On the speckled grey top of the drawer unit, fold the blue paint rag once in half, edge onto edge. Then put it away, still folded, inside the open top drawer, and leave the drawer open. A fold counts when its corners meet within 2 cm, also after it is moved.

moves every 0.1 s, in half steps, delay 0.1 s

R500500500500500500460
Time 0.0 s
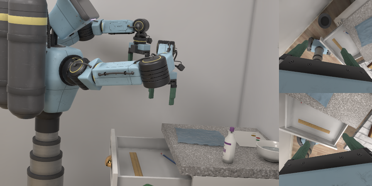C513 R526596655500600500566500424110e512554582 L500579747501600501566500425110e428536764

R509504511502504499460
R524512530501510497460
R541520549501518494460
R553526563503524493460
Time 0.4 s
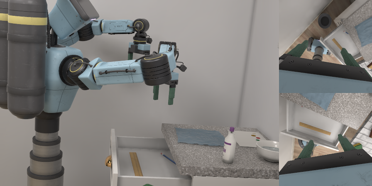C513 R531598661502600500560499420067e515550587 L500579747501600501566500425110e428536764

R560528571503526491469
R562528574503526491500
R563528576503528491500
R563530576503528491500
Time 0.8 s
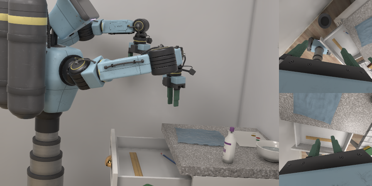C513 R544605677509600501542497409036e521545603 L500579747501600501566500425110e428536764

R563530576503528491500
R563530576505528492500
R565528575506528491500
R565528575505528490500
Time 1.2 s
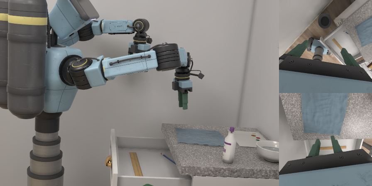C513 R558611693514599501522498403036e525546622 L500579747501600501566500425110e428536764

R562528574503526491500
R561528572503526491500e499516598
R553524563503522491500
R540518548503518493500
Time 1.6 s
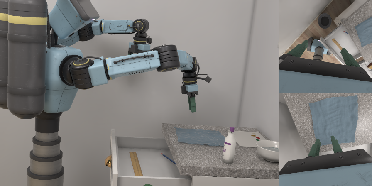C513 R570617708521598500504499400036e525550642 L500579747501600501566500425110e428536764

R526512529502512496500
hold
hold
hold
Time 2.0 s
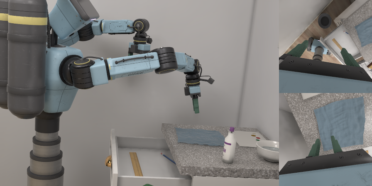C513 R573619712522597500498500400036e525552648 L500579747501600501566500425110e428536764

R501502502
R506516506500500496500
R510534512500502493500
R515550519499502491500
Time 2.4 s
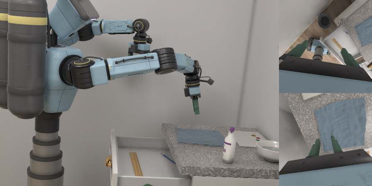C513 R575622713525597500498500400036e525554650 L500579747501600501566500425110e428536764

R519562521498502489500
R516562518500504488500
R511556514502504492500
R505548508e496524519
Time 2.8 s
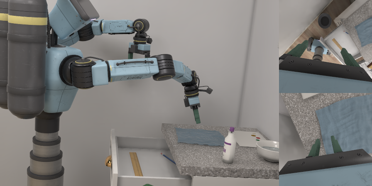C513 R578635717532595498495500400036e524563656 L500579747501600501566500425110e428536764

R503540505501500497500
R501530502
R502520499
R502510499
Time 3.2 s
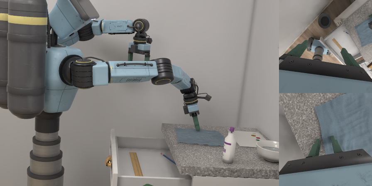C513 R578642718533594498495500400036e523566658 L500579747501600501566500425110e428536764

hold
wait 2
R500502500
R500506500
R500510500
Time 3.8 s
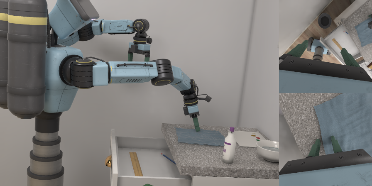C513 R578643718533594499495500400036e523567658 L500579747500600500566500425110e428536764

R500500500
hold
hold
hold
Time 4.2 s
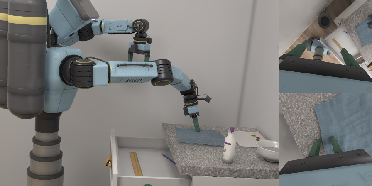C513 R578643718533594498495500400036e523567658 L500579747501600501566500425110e428536764

hold
hold
hold
R500502500
R500506500
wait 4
R500508500
hold
hold
R499508498500500500464
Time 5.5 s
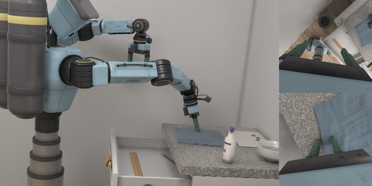C513 R578643718533594498495500400036e523567658 L500579747501600501566500425110e428536764

hold
R499508498
R499508498
R501508497
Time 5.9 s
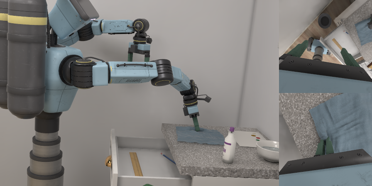C513 R578643717533594498495500400006e523567658 L500579747501600501566500425110e428536764

R501508497
R500508496
R498506494502500503500
R499498491512498511500
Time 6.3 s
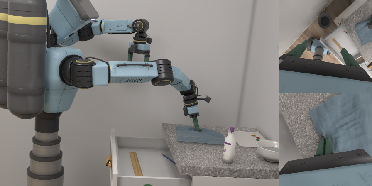C513 R578643717533595499495501400005e524566657 L500579747501600500566500425110e428536764

R499490491521496517500
R501482490527496520500
R501478490529498522500
R500478488529498522500
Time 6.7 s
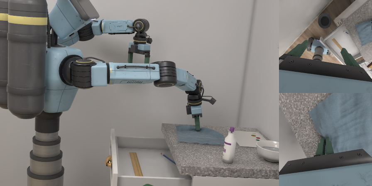C513 R578641715521597515497516401006e526566649 L500579747501600500566500425110e428536764

R499478487527496520500
R499472479530494516500
R499464472533496510500
R498462463533496507500e502500408
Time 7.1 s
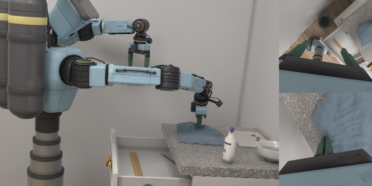C513 R578635711507593537496537407003e528568636 L500579747501600500566500425110e428536764

R498466456533496507500e497504411
R498470442531498504500e489506402
R498476430523500502500
R498490430499500503500
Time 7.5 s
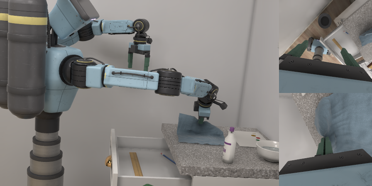C513 R578627698503581559496559419002e527569610 L500579747500600500566500425110e428536764

R498510437475500502500
R498522449465500501500
R497526459465500501500
R498530468463500502500
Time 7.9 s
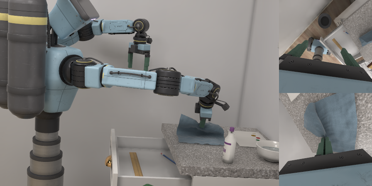C513 R577631686502591540496540409002e526567609 L500579747501600501566500425110e428536764

R500530474463500502500
R499532477465500501500
R499534477465500501500
R500536481465500501500
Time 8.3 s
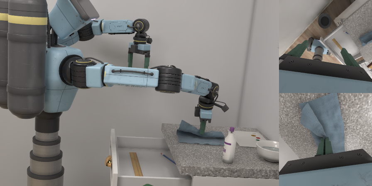C513 R577637680501599515495515401002e528566618 L500579747501600501566500425110e428536764

R499532487468500502500e504498554
R500520493481500500500
hold
hold
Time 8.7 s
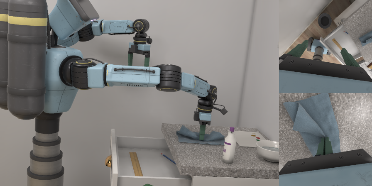C513 R577642679500600500495500400002e528566625 L500579747500600500566500425110e428537764

hold
hold
hold
hold
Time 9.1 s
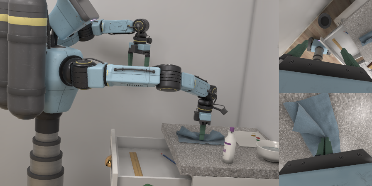C513 R577642679500600500495500400002e528566625 L500579747501600501566500425110e428537764

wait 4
R500500500498500501518
R499496498
R499490491500500500500
R501486480
